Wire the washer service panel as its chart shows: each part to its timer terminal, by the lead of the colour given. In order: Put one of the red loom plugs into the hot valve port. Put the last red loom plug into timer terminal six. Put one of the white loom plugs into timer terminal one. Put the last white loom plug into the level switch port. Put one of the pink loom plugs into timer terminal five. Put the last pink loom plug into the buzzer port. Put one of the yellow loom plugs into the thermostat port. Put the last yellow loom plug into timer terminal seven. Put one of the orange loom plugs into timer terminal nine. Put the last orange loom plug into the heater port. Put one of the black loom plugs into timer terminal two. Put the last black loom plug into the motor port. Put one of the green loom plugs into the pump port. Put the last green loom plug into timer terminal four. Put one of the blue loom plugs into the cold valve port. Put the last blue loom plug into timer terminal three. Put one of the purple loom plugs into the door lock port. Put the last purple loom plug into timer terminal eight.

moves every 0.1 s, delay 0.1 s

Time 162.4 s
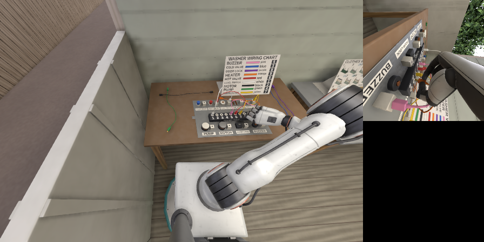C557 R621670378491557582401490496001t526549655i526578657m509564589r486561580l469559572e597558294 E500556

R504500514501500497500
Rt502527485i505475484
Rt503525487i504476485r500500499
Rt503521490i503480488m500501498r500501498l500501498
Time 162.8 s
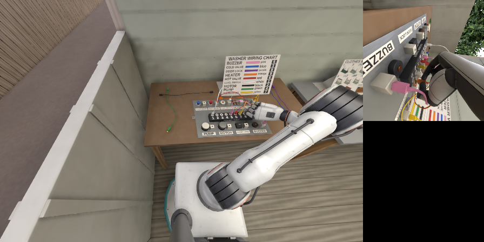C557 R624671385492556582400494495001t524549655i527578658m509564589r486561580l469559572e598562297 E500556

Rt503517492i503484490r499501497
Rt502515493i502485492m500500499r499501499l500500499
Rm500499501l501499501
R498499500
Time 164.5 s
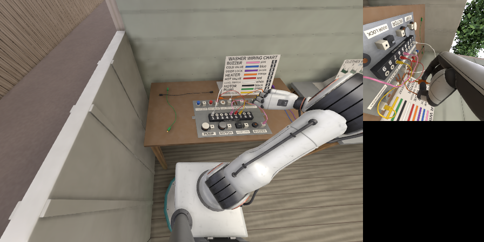C557 R624640385495555584400498495001t523549655i526578658m509564589r485562579l469559572e585547289 E500556

R498455526507496490500t505530484i506472481
R499471543507493491500
R499485555507492492500
R499491559507492493500t505529483i506472480
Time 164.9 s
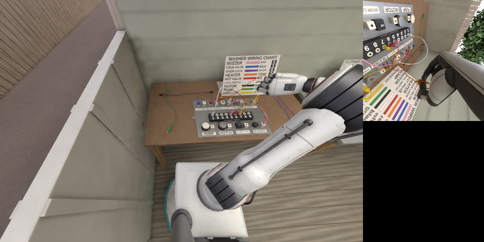C557 R624621394498548588401511491000t523549655i526578658m509564589r485562579l469559572e579543290 E500556

R497483554509493492500
R495469548510494491500
R493456537511496490500
R493448528511497490500
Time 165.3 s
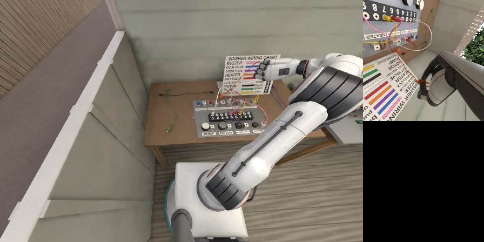C557 R622612421491538592406526480000t523549655i526578658m509564589r485562579l469559572e583551301 E500556

R494441518511498490500
R495440511511499491500
R500440503511501492500
R508441496511503492500
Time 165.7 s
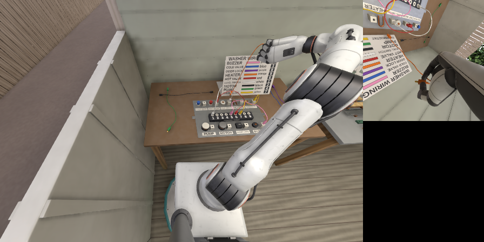C557 R620587431492524597411543482000t523549655i526578658m509564589r485562579l469559572e579549301 E500556

R521447488509504493500
R534456484508506493500
R545467482507508494500
R550476480506509496500
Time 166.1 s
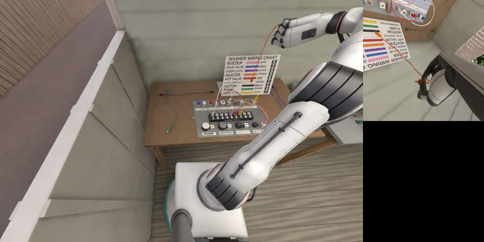C557 R630563427500512599416554494000t523549655i526578658m509564589r485562579l469559572e579546297 E500556

R554483478506509496500
R555487477505509496500
R555491478505509496500
R556493478505510496500
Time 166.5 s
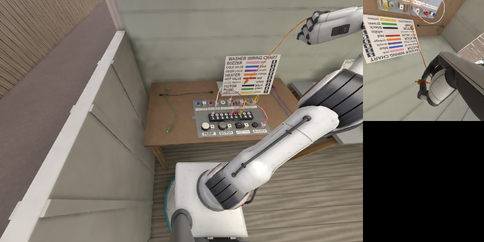C557 R653555418513504599420559508000t523549655i526578658m509564589r485562579l469559572e586549294 E500556

R557498478504510496500
R556502478504509496500
R556509479503508496500
R554516480503508497500
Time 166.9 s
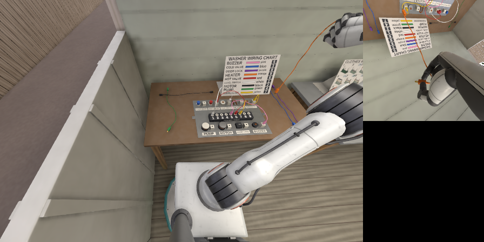C557 R679554409526497597425563522000t523549655i526578658m509564589r485562579l469559572e597557292 E500556

R551527481502508499500
R544535483501507501500
R534545487500505503500
R525553491499504506500
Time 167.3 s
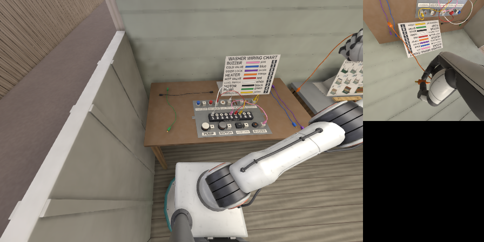C557 R702565400535495594429564530000t523549655i526578658m509564589r485562579l469559572e608571291 E500556

R514558495497503509500
R506559496496503511500t506527485i506474482
R498559497496502511500t506529483i506472480
R492559497496501512500
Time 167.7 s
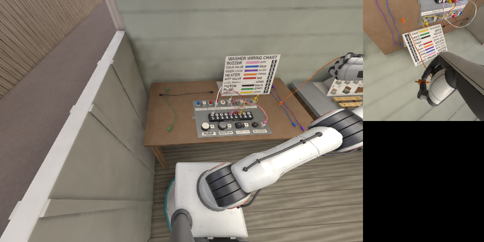C557 R710590398539503592423555531000t523549655i526578658m509564589r485562579l469559572e612576291 E500556

R484557497495500513500t506527485i506474482r500500499
R476555496494500513500t506529483i506472480
R468549495494500513500
R460543494494499514500
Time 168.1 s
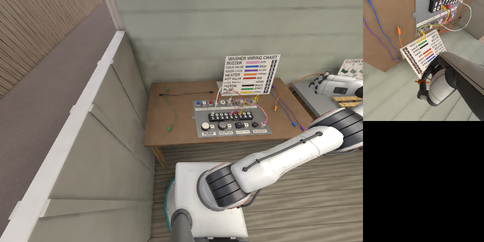C557 R704617396538516591414542529000t523549655i526578658m509564589r486562579l469559572e611574291 E500556

R451526492495499513500
R444508491495498510500
R440489491496497507500
R441478491497497505500
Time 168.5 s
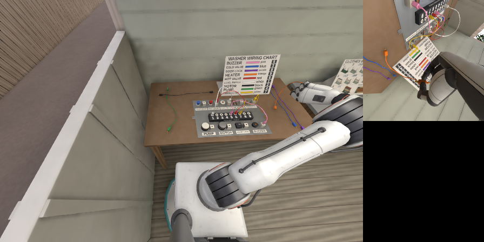C557 R683630393534528590408528526000t523549655i526578658m509564589r486562579l469559572e602561289 E500556

R442474491498497504500
R442477491498496503500
R440485490498496504500
R440492489498496505500
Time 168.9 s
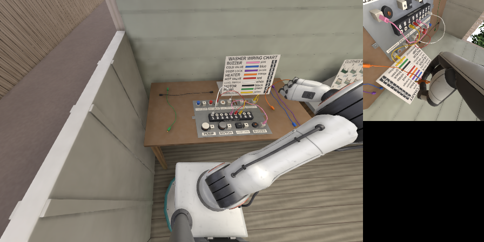C557 R661622390530533590406523524000t523549655i526578658m509564589r486562579l469559572e585544284 E500556

R441496484498496505500
R446499476498498504500
R457508465497502506500
R471519459496505508500
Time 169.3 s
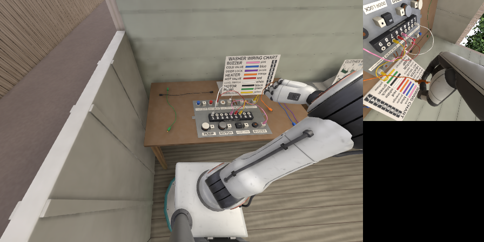C557 R632620381526537589404518520000t523549655i526578658m509564589r486562579l469559572e568535276 E500556

R485537469495504511500
R495552484494502512500
R501561496493500513500
R501561500494500512500t505527485i505474482
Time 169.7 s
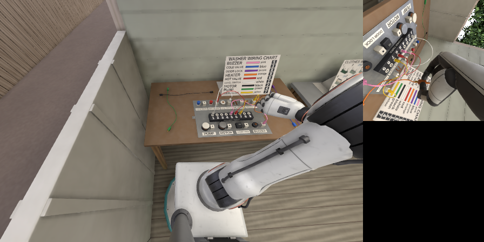C557 R624636368525547585404505526000t523549655i526578658m509564589r486562579l469559572e568534274 E500556

R501560502494502510500t506529483i506472480
R500556506495503509500
R500541519
R500527532499500500500
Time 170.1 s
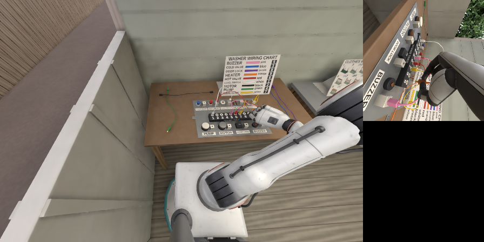C557 R624663369518557580404491528000t523549655i526578658m509564589r486562579l469559572e586545283 E500556

R499512537500499497500
R499504533501499496500
R499499518501499497500
R500497506
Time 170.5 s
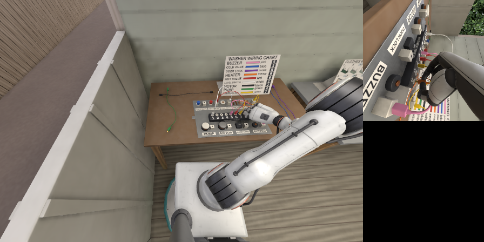C557 R624671384518557580404493526000t523549655i526578658m509564589r486562579l469559571e591552292 E500556

hold
Rt504526486i505475483m500500499
Rt504522489i504479487m500501497r500501498l500501499
Rt503518492i503483490
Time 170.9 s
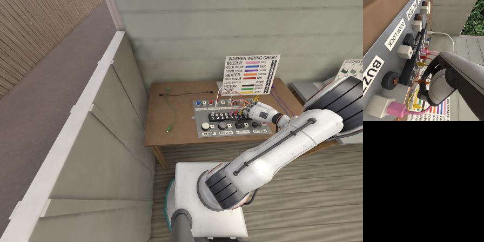C557 R624671386518556581404494526000t523549655i526578658m509564589r486562579l469559571e590552293 E500556

Rt503515493i503485491m500500499
R500498499m500500501r499500500l501500501
hold
Rm500499502r500499501l501499501
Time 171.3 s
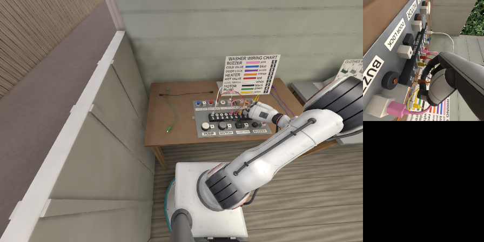C557 R624671385518556581404494526001t524549655i529578658m509565587r486562578l468560571e590552293 E500556

hold
hold
R500501500502500508500
R501503500503500515500
R501504500502500511500t503517492i500484490l501500501
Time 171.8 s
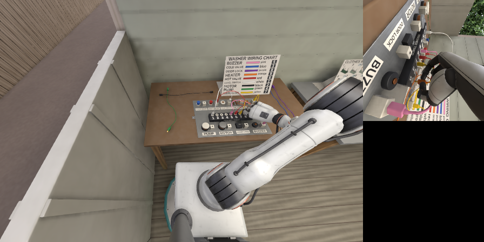C557 R624671386515556581404489526000t524549655i529578658m509564589r486561579l468559571e592553293 E500556

R500504500t503519491i501481489
R499504500t503522489i501479487
R499505500t503518491i502482489m500501499r500501499l500501500
R499503499t503515493i503485491
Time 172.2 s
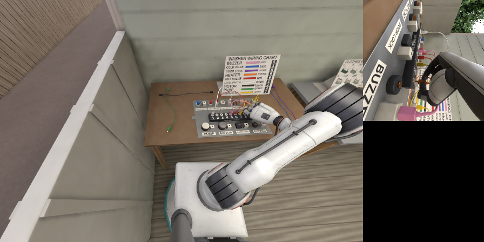C557 R624673386510556582406479526000t523549656i526578658m509564589r486561579l469559572e596558295 E500556

Rt504518491i504482489
Rt504521490i504480488m500500501l501499500
Rt505523488i505477486r500499500
Rt505526486i505475483
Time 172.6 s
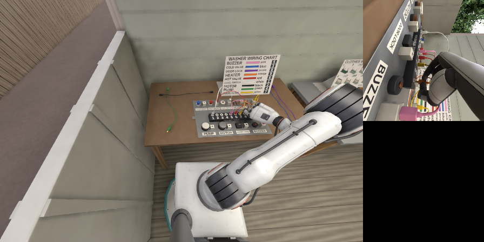C557 R624673386510556582406479525001t522549655i526578658m509565588r486562579l468560572e596558295 E500556

Rt506528484i506472481l501500501
Rt506529483i506471480
hold
hold
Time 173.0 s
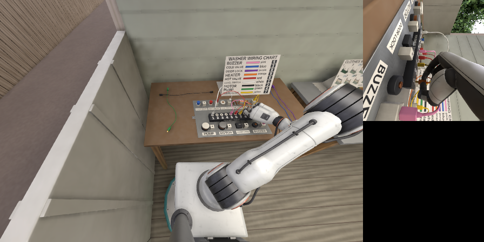C557 R624673386510556582406479525000t522550655i526578658m509565589r486561579l469559572e596558295 E500556

R500498500
R500495500
R500492500t506528485i506473482
R499492500t505523488i504477485m500500498r499501498l500501499
Rt505519490i504481488m500501497l500501498
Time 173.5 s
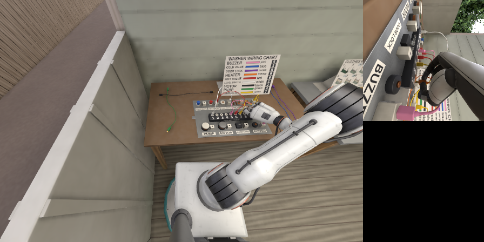C557 R624672386510556582406479526000t522550655i526578658m509565589r486561579l469559572e595557294 E500556

Rt504515493i503485491m500500498
Rm500500501l501500500
R499499499m500499502r500500501l501499501
hold
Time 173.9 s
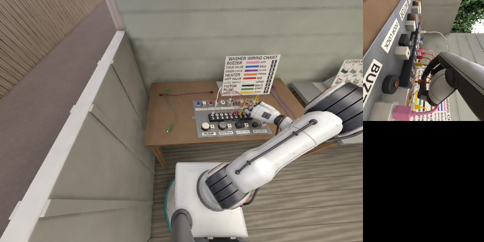C557 R624671386510556582406479526001t523549655i528578658m509565587r485562577l468560570e595556294 E500556

hold
R499501500499500500500
R499503501498500501500
R499504501
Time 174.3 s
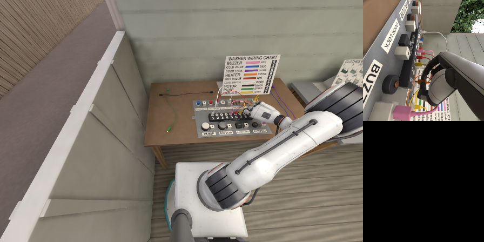C557 R624671386510556582406479526000t523549655i529578658m509564588r486562578l468560571e595556294 E500556

R499504500
R499504499
R499504499
Rt503518492i501482490m500500501r500500501l501500501
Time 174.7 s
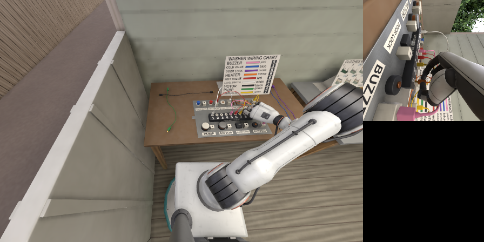C557 R624673386509558581406479526000t523550655i529578658m509564588r486562579l468560571e596558295 E500556

R500503500t504520490i501480488
Rt505523488i503477485
Rt506526486i505475483
Rt506529484i505471480
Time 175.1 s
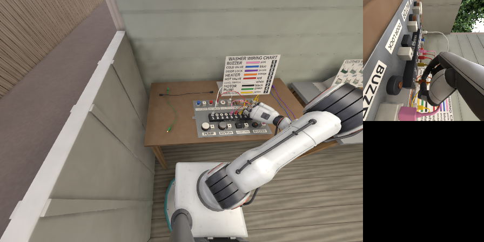C557 R624673386509558581406479526000t522550655i527578658m509564589r486561580l469560572e596558295 E500556

R499499500
R499495501
R500492501
R500492500t506525486i505475483m500500499r500500499l500500499
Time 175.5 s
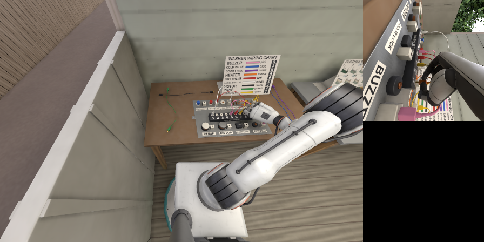C557 R624673386509558581406479526000t521550655i526578658m509564589r486561580l469560572e596557295 E500556

R499495499t505521489i504479486m500501497r500501497l500501498
Rt505517492i503483490
Rt505515493i503485491m500500499r499501499
Rt504515493m500499501r499500501l501500501
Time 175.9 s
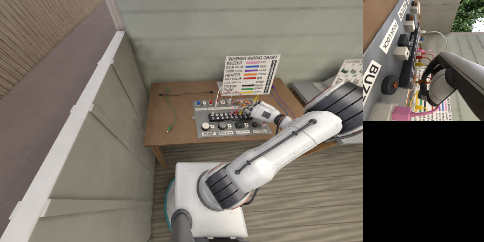C557 R624671386509558581406479526001t522550655i527578658m509565586r486562577l468560570e595556294 E500556

hold
hold
R501501497502500500500
R502502494503500501500m500500501l501499501
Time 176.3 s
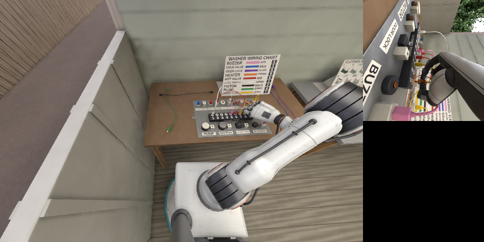C557 R624671386509558581406479526000t523549655i531577658m509564587r485562578l468560571e595556294 E500556

R501503495
R499503498
R499505500
R499505500
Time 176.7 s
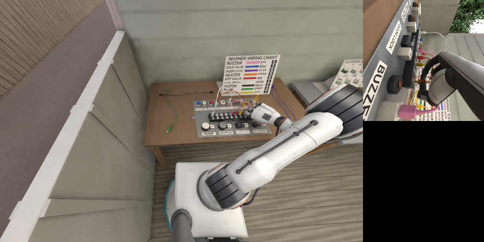C557 R625672385509556583406477525000t523549655i531577658m509564588r485562579l468560572e597558294 E500556

R499504500t503516492i498484491m500500501r500499500
Rt504519491i499481489
Rt505522489i502479487
Rt506525487i505476484
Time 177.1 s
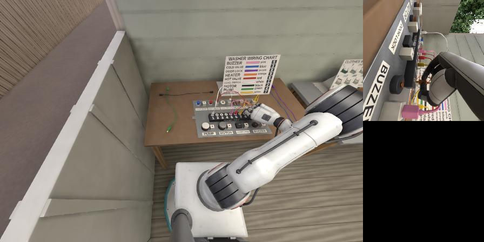C557 R625673385509556583406477525000t522549655i527578658m509564589r485561579l468559572e597559294 E500556

Rt506527485i506474482
Rt507530483i507472480
R500504500
R501508500
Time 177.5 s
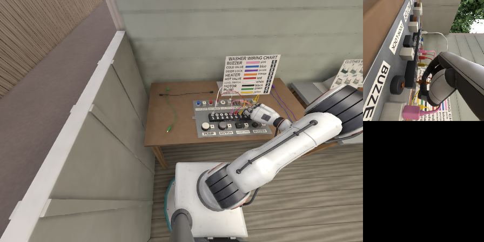C557 R625674385509556583406477525000t521550655i526578658m509564589r485561579l468559572e597559295 E500556

R502510500
R503509501
R503509501
R502508501
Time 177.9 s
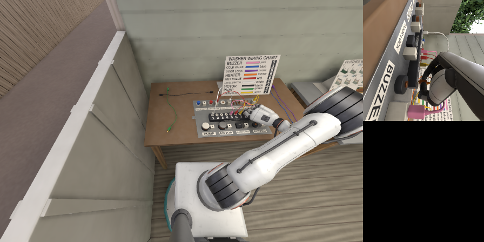C557 R625676385509555583406477525000t521551654i526579659m509564589r485561579l468559572e599561296 E500556

Rt508527485
hold
hold
R501501500
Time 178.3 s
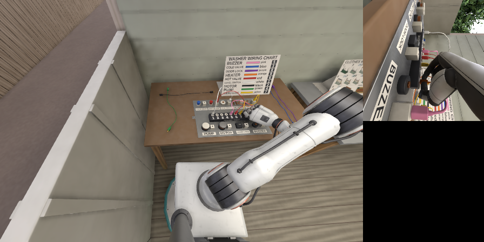C557 R625677385509556583406477525000t520552654i525580659m509564589r485561579l468559572e599561296 E500556

R499499500
R499498500
R499498500
R500498500501500500500
hold
